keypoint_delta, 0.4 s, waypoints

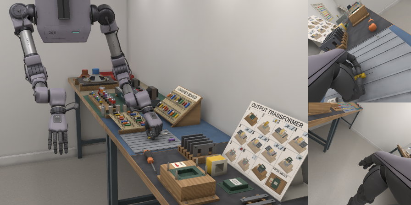R -386 615 1507, -1 100 0, 24 0 -97, 96, tips 15 -12 123, 26 105 124, 5 106 125, -16 106 122, -40 102 103. L -7 706 1837, 0 100 -1, -56 1 83, 0, tips 16 -36 107, 22 -57 109, 5 -44 72, -11 -40 63, -27 -37 58. Base. Camera 1516, 0 27 96, 100 -1 0

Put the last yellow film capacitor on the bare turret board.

R500500500 L498472501500499502500500502t501493498i500507497m500500495r500500495l500500497 B500500500
